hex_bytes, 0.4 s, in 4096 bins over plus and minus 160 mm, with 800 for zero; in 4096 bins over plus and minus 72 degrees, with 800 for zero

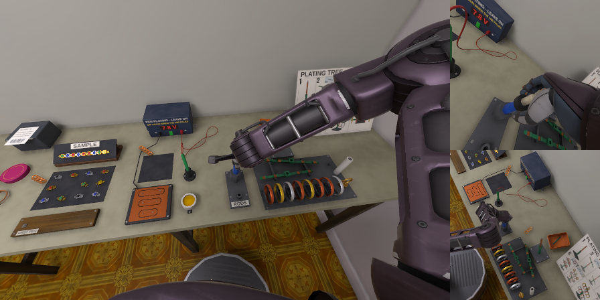R 39 435 307, 1 100 -1, 2 1 100, 33, tips 13 17 104, 20 62 105, 5 62 106, -8 33 55, -18 33 49. Base. Head 7 51. Camera 561, 0 78 63, 100 0 0

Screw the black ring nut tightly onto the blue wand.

7F47EF8057F880136897580080080080080080080080080080080D8097FF7FF80F800800800800800
